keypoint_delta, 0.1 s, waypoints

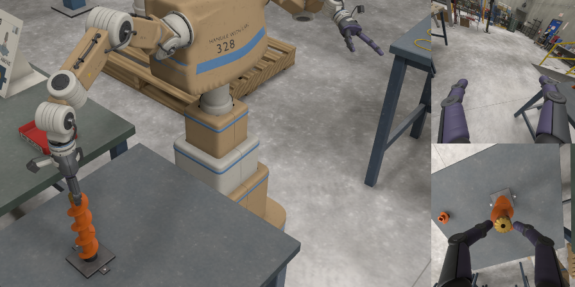R -358 905 910, -1 100 1, -44 -1 90, 35, tips 0 -26 146, 0 26 146. L 504 863 1548, 37 29 -88, -81 -36 -46, 126, tips 0 75 146, 0 -74 147. Base. Camera 1162, 0 63 77, 100 1 0

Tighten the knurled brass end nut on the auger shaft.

R499500501524500530479501468t500500500i500500500 L500500500499500501499500501 B500500500
